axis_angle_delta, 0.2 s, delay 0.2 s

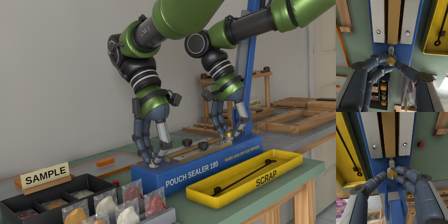R 462 -123 78, 10 -11 -99, 99 5 10, 15, tips 0 -18 146, 12 14 147, -12 14 147. L 459 137 77, 9 0 -100, -100 4 -9, 5, tips 0 12 143, 12 -16 146, -12 -3 143. Base. Camera -113 570 292, 75 -64 -17, -66 -75 -9

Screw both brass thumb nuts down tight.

right position: 0.0 -0.1 -0.1; rotation: 0.03 -0.02 -1.00 8.0; gripper: 0.0; thumb: 0.0 4.0 -2.7; index: 0.0 -3.0 -1.8; middle: 0.0 -3.0 -1.8
left position: 0.1 -0.3 0.1; rotation: -0.59 -0.16 -0.79 0.3; gripper: 0.0; thumb: 0.0 -3.1 -1.9; index: 0.0 4.0 -2.8; middle: 0.0 0.7 -0.3
base: 0.0 0.0 0.0
